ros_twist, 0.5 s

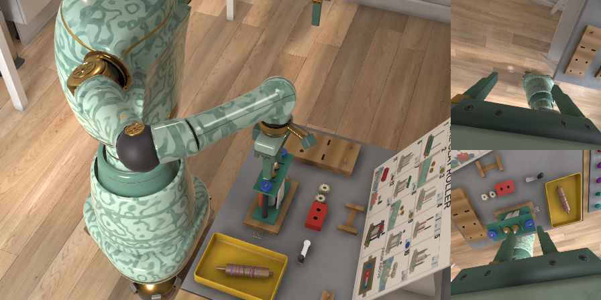R 528 -237 218, 0 -2 -100, -6 -100 2, 44. L 489 296 270, 0 0 -100, 0 -100 0, 110. Base. Camera 769 -1088 1280, -25 61 -75, 93 37 -2

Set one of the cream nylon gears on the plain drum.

right_twist: {linear: {x: 0.089, y: 0.119, z: -0.042}, angular: {x: 0.00, y: 0.03, z: 1.52}}
right_gripper: {position: 0.044}
left_twist: {linear: {x: 0.000, y: 0.000, z: 0.000}, angular: {x: 0.00, y: 0.00, z: 0.00}}
left_gripper: {position: 0.110}
cmd_vel: {linear: {x: 0.000, y: 0.000}, angular: {z: 0.000}}
